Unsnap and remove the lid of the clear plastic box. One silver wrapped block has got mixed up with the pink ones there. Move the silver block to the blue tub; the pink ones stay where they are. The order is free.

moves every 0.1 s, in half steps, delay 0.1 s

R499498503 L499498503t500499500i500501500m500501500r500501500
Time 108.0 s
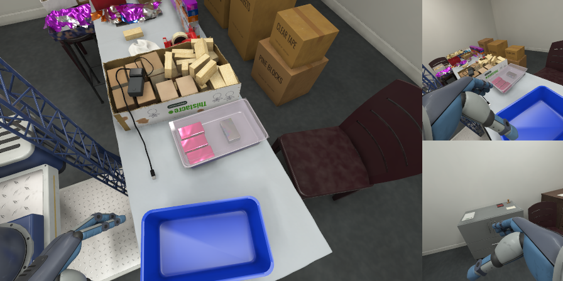C562 R408574131587549492489503401081t513490603i518589604m503590605r489590602e328498205 L463588247553585504510498401081t513510603i518411604m503411605r489410602e381497241

L505504509498494497500t500489501i500512501m500512500r500512500
L514510517494486490500i500514501
L529520530490476483500t500486501i500513501m500512500r500512500
L540528542486466476500t500488500i500511500m500512500r500512500
L546538552480460470500t500488500i500511500m500512500r500512500
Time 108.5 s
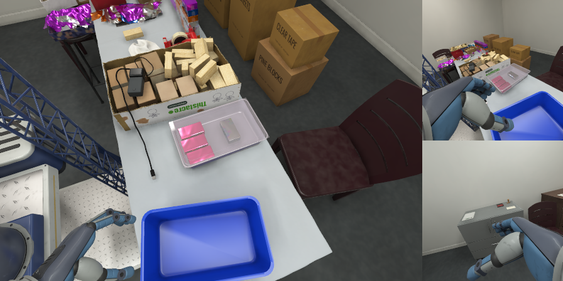C562 R408574132587549492489503401081t513490603i518589604m503590605r489590602e328498205 L469592253562578508527489404056t513495605i518428606m503426605r489425602e390497239

L544546558479456468500t500489500i500510500m500512500r500512500
L538552563480452465500t500489500i500507500m500511500r500511500
L531558563480452465500i500506500m500505500r500505500
L521560564480452465500t500497500i500504500m500504500r500504500
L512562565480452465500m500501500r500502500
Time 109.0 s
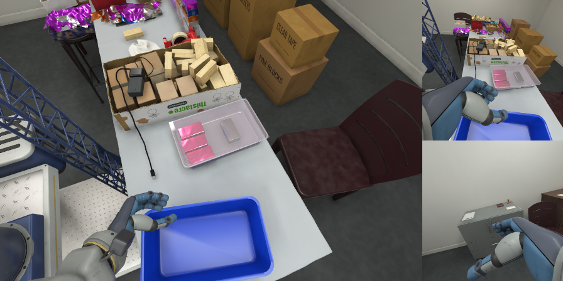C562 R408574132587549492489503401081t513490603i518589604m503590605r489590602e328498205 L480606270576559526556460427030t513482605i518440606m503439605r490439602e413503238

L503562563480452465500t501489497i500508498m500505499
L500562560480452465500t500498500i500502500m500501500
L501562559479452464500i500499500e568538523
L509560557477452465500
L517558555478452466500
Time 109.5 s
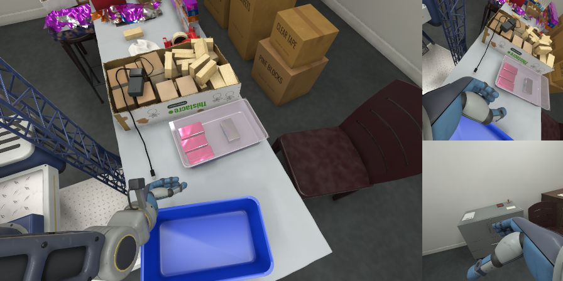C562 R408574132587549492489503401081t513490603i518589604m503590605r489590602e328498205 L481623286576542551562430465025t513479605i518442605m503441605r490441602e433512242

L523558556480452465500
L525558555480452465500
L526558554478452466500
L526556550479456468500
L524552546482460469500
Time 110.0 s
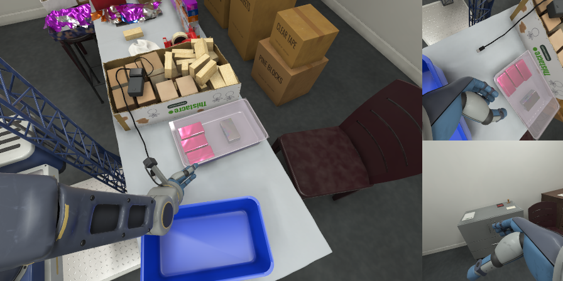C562 R408574132587549492489503401081t513490603i518589604m503590605r489590602e328498205 L488639301559532574543410505026t513480605i518441605m503441605r490441602e447526253

L519540537485466474500
L513528527490476483500
L506516515494486490500
hold
hold
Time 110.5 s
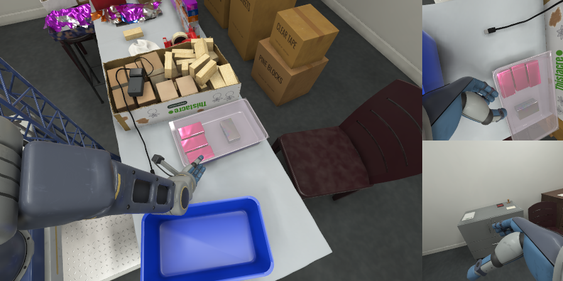C562 R408574132587549492489503401081t513490603i518589604m503590605r489590602e328498205 L491646308548531582527406519026t513480605i518441605m503441605r490441602e451532260

hold
hold
L499498503
L498496504
hold
L498498501
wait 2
L504528500502500499500
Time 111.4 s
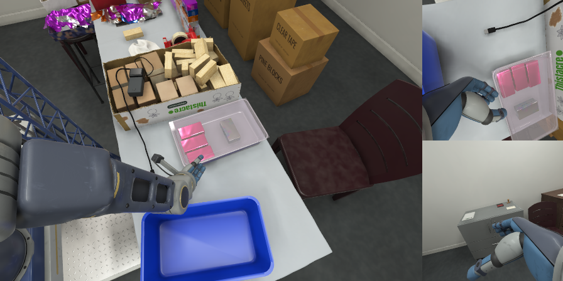C562 R408574132587549492489503401081t513490603i518589604m503590605r489590602e328498205 L491646308548531582527406519026t513480605i518441605m503441605r490441602e451532260

L509554500503500498500
L510558501503500498500
L510548501503500498500
L509534504503500498500
L508522509502500496500
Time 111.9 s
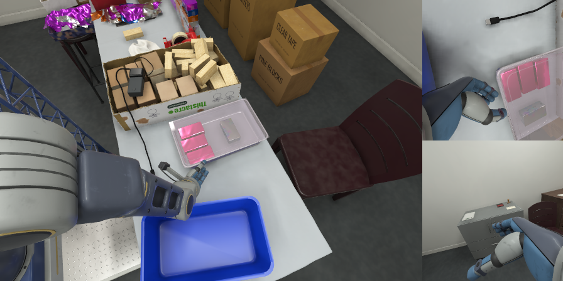C562 R408574132587549492489503401081t513490603i518589604m503590605r489590602e328498205 L494658308549528583526405516026t513480605i518441605m503441605r490441602e459544263

L505510518502500496500
L504502523505500497500
L500492521505498497500
L495484515502496496500
L489484520505496493500
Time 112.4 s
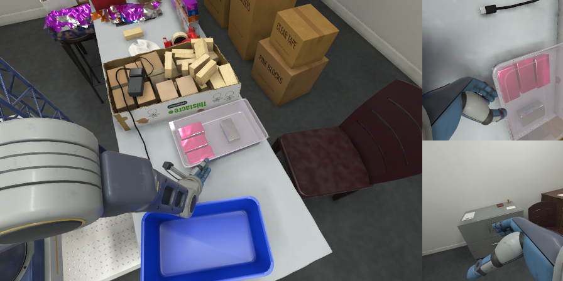C562 R408574132587549492489503401081t513490603i518589604m503590605r489590602e328498205 L495659312548523584523404513026t513480605i518441605m503441605r490441602e459546265

L485492530508494491500e493504527
L482496538511494491500i500503500e492510542
L481498539513494490500e490514547
L483498535513494490500i500504499e494518538
L486498529514494492500i500505499e497518527
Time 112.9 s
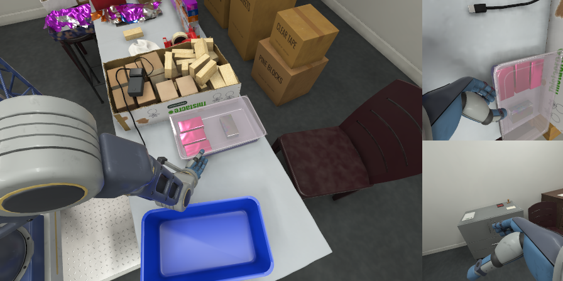C562 R408574132587549492489503401081t513490603i518589604m503590605r489590602e328498205 L491658320545512588515401505027t513480605i518439606m503441605r490441602e457549274

L489498525515494494500e500520521
L489500520513494495500e501520518
L489498518509496495500
hold
R497498502
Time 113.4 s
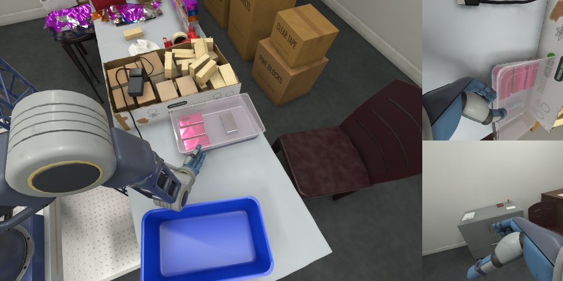C562 R408574131587549492489503401081t513490603i518589604m503590605r489590602e328498205 L490657323543501590509400497026t513480605i516442605m503441605r490441602e457552278

Li503501500
hold
L489494518e494500513
L490494519501498502500e489498520
L490492522492496507500i503500501e477486529
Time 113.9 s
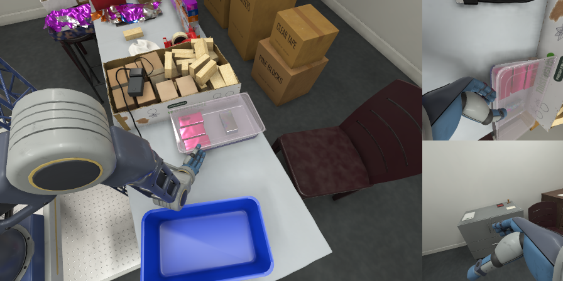C562 R408574132587549492489503401081t513490603i518589604m503590605r489590602e328498205 L489657324543501590509400497025t513480605i516443605m503441605r490441602e456552279

L489490525482496513500i503499501e470472529
L490488527476498514500e470464520
L491490528472498516500i504498501
L492492530467498519500
L492490530465496520500
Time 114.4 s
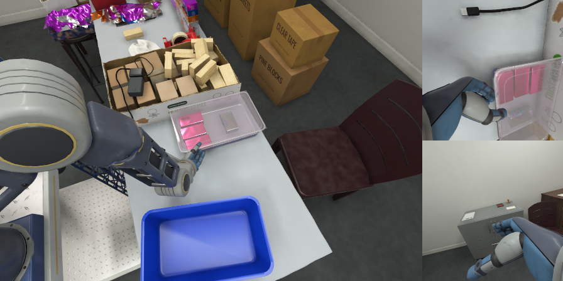C562 R408574132587549492489503401081t513490603i518589604m503590605r489590602e328498205 L489657325541526587520404519027t513480605i516439605m503441605r490441602e449543283

L492490530469496518500e492480491
L494494529474498515500i504504500e483494519
L494496526476500514500e463504556
L493496525483500510500i505506500
Li505507500
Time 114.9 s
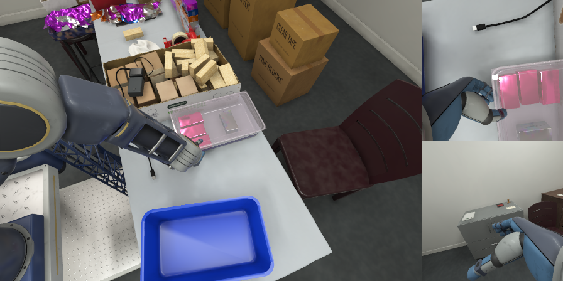C562 R408574132587549492489503401081t513490603i518589604m503590605r489590602e328498205 L490656327536553577531416544028t513480605i517438606m503441605r490441602e444540287

hold
Li504509499
Li503509498
L491502512512500500500i503510498
L494506501521500500500i503510498
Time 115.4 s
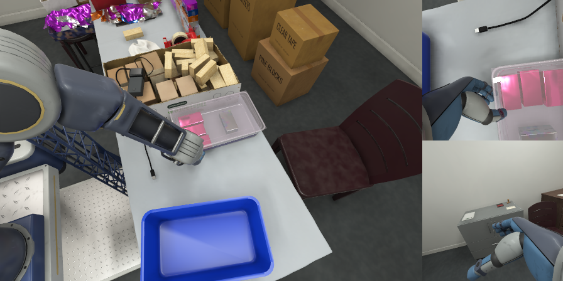C562 R408574132587549492489503401081t513490603i518589604m503590605r489590602e328498205 L490657327536555575531417546028t513480605i518439606m503441605r490441602e444541289

L496504493529502498500i502510498e562504407
L495498491535502496500e555508411
L496492493539504496500e539512439
L497490495542504497500
L500484496543502499500i500504499
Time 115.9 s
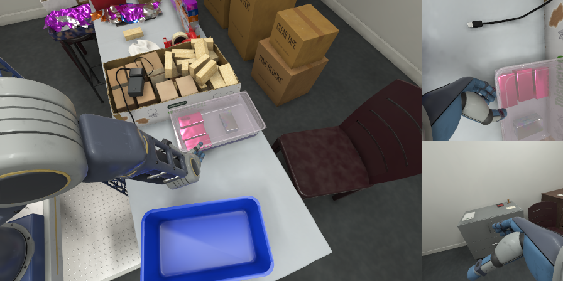C562 R408574132587549492489503401081t513490603i518589604m503590605r489590602e328498205 L490656324539529588529406518024t513480605i520446604m503441605r490441602e456544271

L501482497540500502500i500501500
L499480498533500506500i498496501
L496478505524500509500i498494501
L495478512517498509500
L496480516512498509500i499497501
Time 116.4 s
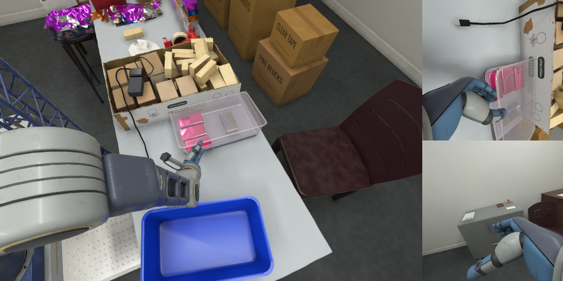C562 R408574131587549492489503401081t513490603i518589604m503590605r489590602e328498205 L490650325538506592535407492026t513480605i518442605m503441605r490441602e461548262

L493484520507498505500i499499500
L491490524
L491494528498500497500
L492494530493500492500
L493494527492498491500i500501500
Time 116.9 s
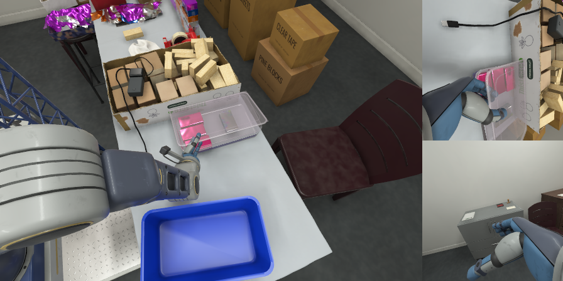C562 R408574132587549492489503401081t513490603i518589604m503590605r489590602e328498205 L488648331537505593535407491027t513480605i517441605m503441605r490441602e459547265

L493494520492498491500
L495496512491500492500t500494500i500499500m500505500r500505500
L495496507490500490500
L496498505491500489500m500505500r500505500
L498498504491498489500t500495500m500505500r500505500
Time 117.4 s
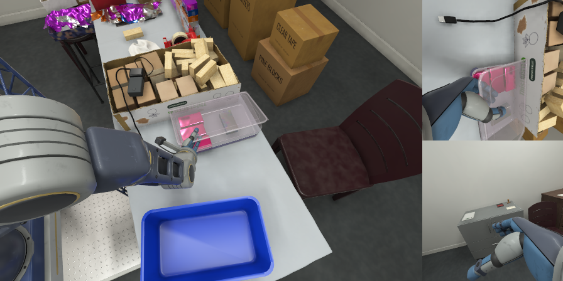C562 R408574132587549492489503401081t513490603i518589604m503590605r489590602e328498205 L487647334537509593526403499020t513475605i517440605m503446605r490445602e456543270

L497502502491498489500t500495500m500505500r500505500
L495504503491498489500t500496499i500502500m500501499r500502500
L495504503490498490500t501487495i500508498m500503498
L496504500489500488500t503477489i500515496m500505497
L496504500491500489500
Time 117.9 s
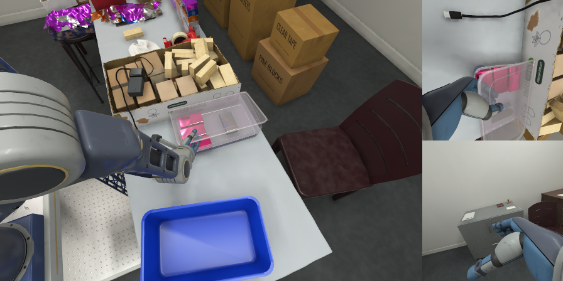C562 R408574132587549492489503401081t513490603i518589604m503590605r489590602e328498205 L486648335537513592516402508000t514461601i517447604m503450604r490449602e452541275

L498502501t502483490i500511496m500506497
Lt502484490i500512496m501507497
Lt502482489i499514495m501509496r500502500
Lt502482490r500503500
Li499514495
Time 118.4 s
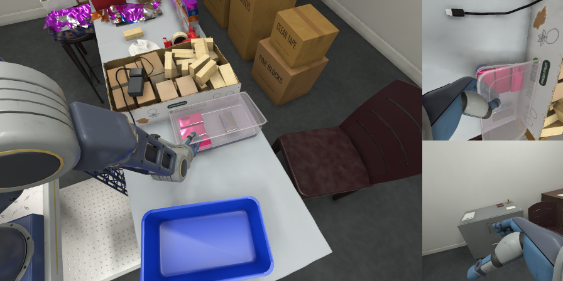C562 R408574132587549492489503401081t513490603i518589604m503590605r489590602e328498205 L486649335537514592513401510000t514459600i517448604m504451604r489450602e452541276

Lt502481489i500514495m500510497
Li500515495r500501500
hold
L498498501t502479488i500515494m500511495r500502500
L499498498
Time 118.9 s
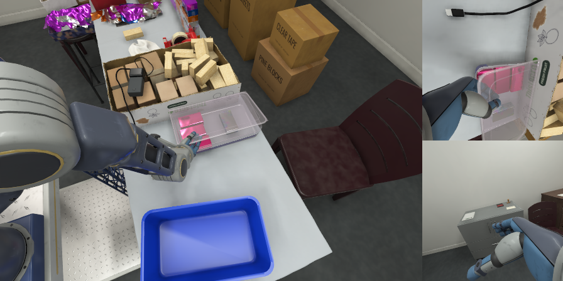C562 R408574132587549492489503401081t513490603i518589604m503590605r489590602e328498205 L486649335537514592513401510000t514460601i516449604m503452605r490452602e452541276

L501496486500496500500
L503492473500494500500
L505490465502494499500t503478487i501516494r500501500
L504488463503494498500
L507478464506496494500
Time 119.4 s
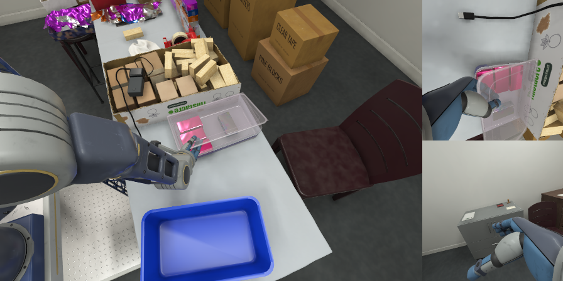C562 R408574132587549492489503401081t513490603i518589604m503590605r489590602e328498205 L487647328532513594513401509000t514460601i517449604m502452605r490454602e453540270

L505466469513496490500
L502454476521496488500
L502448483526500485500t502476486m502511495r501506498
L500452488524500486500
L499462494519500489500t502475485r500504498
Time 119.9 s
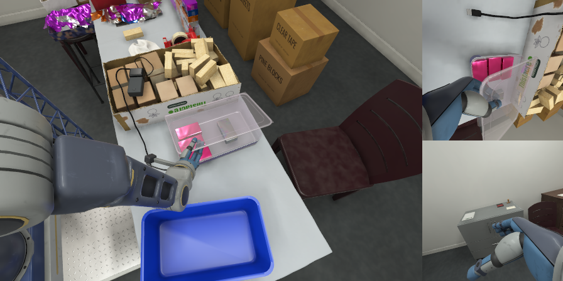C562 R408574132587549492489503401081t513490603i518589604m503590605r489590602e328498205 L488635322531493595502400492000t514461602i517450604m502453605r490457602e453536262

L499478498r500499500
L498492501503500498500
hold
Lr500502499
hold
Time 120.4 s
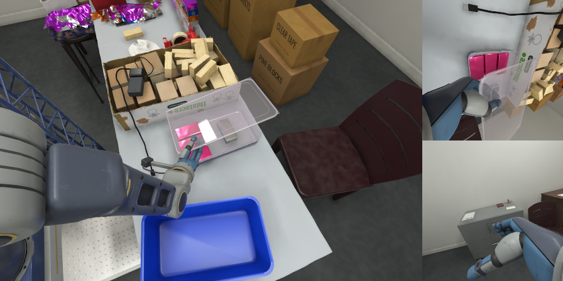C562 R408574132587549492489503401081t513490603i518589604m503590605r489590602e328498205 L488632321531488594500401488000t514461602i517449604m503453605r490455602e453535261

hold
hold
L499500503
hold
hold
Lt501475484m502511494r500501500
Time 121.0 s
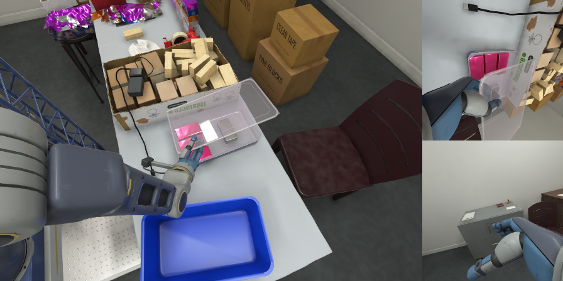C562 R408574132587549492489503401081t513490603i518589604m503590605r489590602e328498205 L488633321531488594500401488000t514461602i517449604m503453605r490456602e454536261

hold
L505502497501506502500
L520506491502516503500t500475485r500499500
L535512485503526505500e505512513
L545516479505536509500e500516532
